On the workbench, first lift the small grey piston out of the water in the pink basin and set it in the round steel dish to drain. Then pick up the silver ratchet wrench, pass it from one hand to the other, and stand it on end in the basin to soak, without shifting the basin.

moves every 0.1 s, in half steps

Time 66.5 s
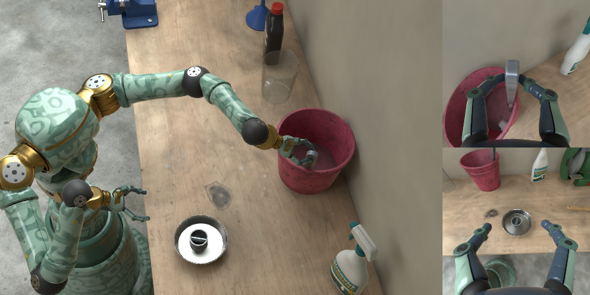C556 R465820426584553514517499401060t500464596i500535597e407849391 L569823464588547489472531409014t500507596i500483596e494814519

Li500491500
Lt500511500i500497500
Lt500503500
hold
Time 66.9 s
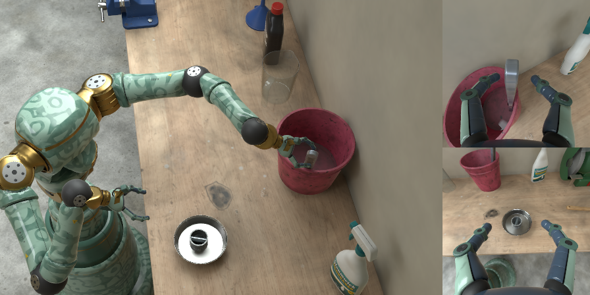C556 R465820426584553514517499401060t500464596i500535597e407849391 L569823464588547489472531409036t500523596i500476596e494814519

L494496501t500502500i500499500
L479490502
L463480505t500506500i500494500
L445468509498498501500t500511500i500489500
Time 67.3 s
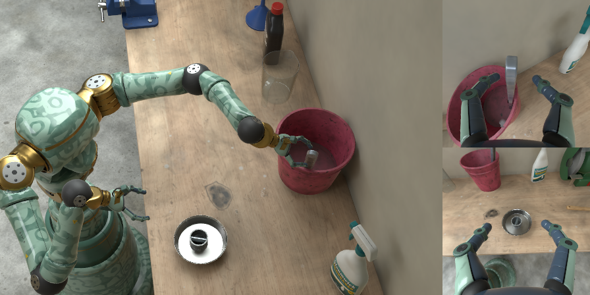C556 R465820426584553514517499401060t500464596i500535597e407849391 L565821464588547489472531409041t500526596i500474596e494813521

L432456510494496502500
L430444509486492508500
L433438507479488511500
L440438507478484514500e487464501
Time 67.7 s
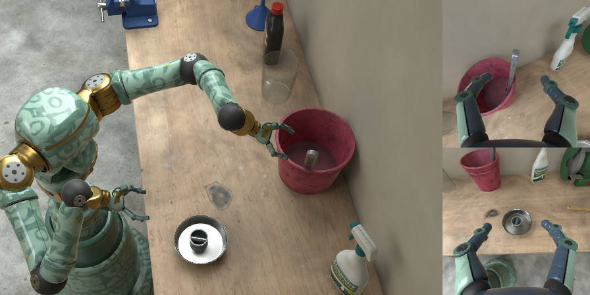C556 R465820426584553514517499401060t500464596i500535597e407849391 L552810466586550489476521405059t500535596i500465597e492808526

L447442508478484514500e489468496
L455446507479486511500e491474493
L460454504482488510500
L468464503486492508500
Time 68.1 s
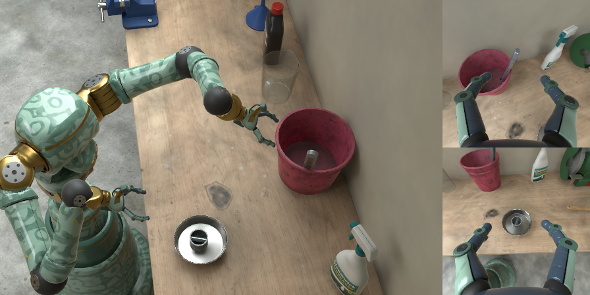C556 R465820426584553514517499401060t500464596i500535597e407849391 L542799467582556490485505401059t500536596i500465596e489802526

L476472504490494507500
L486484504494496502500
hold
hold
